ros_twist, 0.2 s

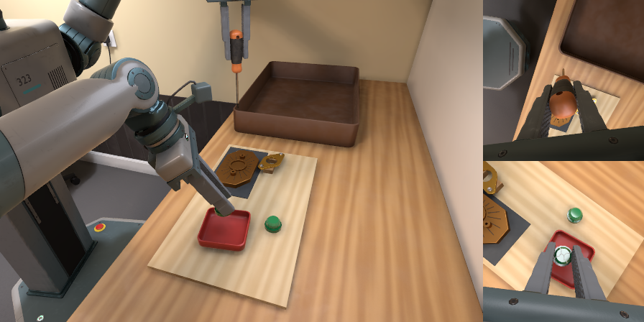R 589 -229 882, 45 15 -88, 31 -95 -1, 26. L 572 125 1050, 0 0 -100, 96 29 0, 33. Base. Camera 674 -622 1256, -10 81 -58, 99 11 -2

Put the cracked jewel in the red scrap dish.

right_twist: {linear: {x: 0.004, y: -0.011, z: -0.001}, angular: {x: 0.01, y: -0.03, z: 0.01}}
right_gripper: {position: 0.023}
left_twist: {linear: {x: 0.000, y: 0.000, z: 0.000}, angular: {x: 0.00, y: 0.00, z: 0.00}}
left_gripper: {position: 0.000}
cmd_vel: {linear: {x: 0.000, y: 0.000}, angular: {z: 0.00}}
